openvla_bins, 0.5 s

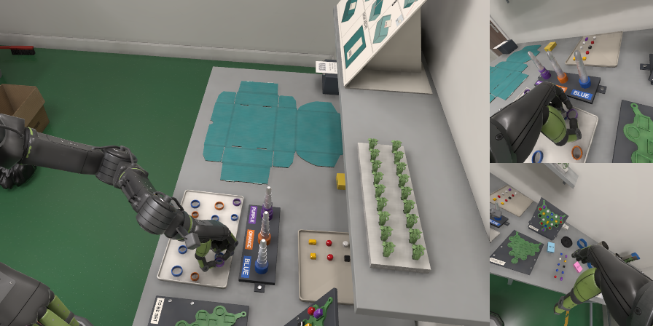R -278 223 600, -1 72 69, 95 22 -21, 96, tips 15 -12 123, 21 106 124, 4 106 125, -13 107 122, -28 104 102. L -55 233 1031, 18 86 49, -78 42 -46, 11, tips 17 -25 106, 18 -59 108, 6 -44 70, -10 -40 62, -21 -39 57. Base. Camera 913, 1 -72 -69

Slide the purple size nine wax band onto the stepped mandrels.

128 128 128 128 128 128 255 128 128 128 128 128 128 128 128 128 128 128 128 128 128 128 174 47 138 131 131 125 21 128 128 128 128 128 128 128 128 127 128 127 127 128 128 127 128 128 128
